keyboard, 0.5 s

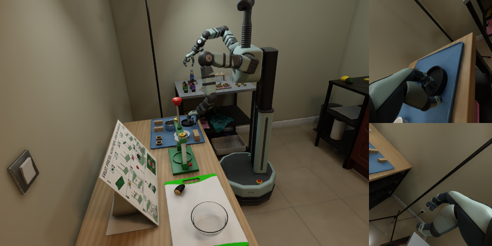R 12 376 1821, -6 99 -10, -99 -7 -11, 40, tips 12 13 104, 20 66 105, 6 66 105, -8 34 55. L 10 661 1315, -13 99 8, 87 15 -47, 24, tips 12 -21 105, 20 -58 105, 5 -58 106, -9 -34 55. Base. Camera 1529, -3 45 89, 100 7 0

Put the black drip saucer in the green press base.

R> x1 L> f2 x12 thumb 0 -6 0 index 0 6 0 middle 0 6 0
